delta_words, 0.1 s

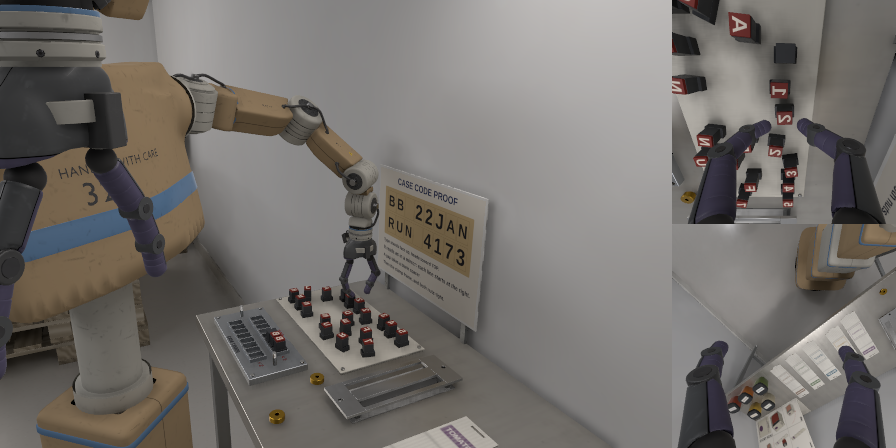R -164 149 304, 0 100 0, 28 0 96, 126, tips 0 -74 146, 0 74 147. L 63 568 1211, 0 100 0, 87 0 49, 30, tips 0 23 146, 0 -23 147. Base. Camera 630, 0 30 95, 100 0 0

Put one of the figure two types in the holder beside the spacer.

R right 0 tipaway 0i500500500 L down 5 tipaway 0 close 1t500500500i500500500 B500500500
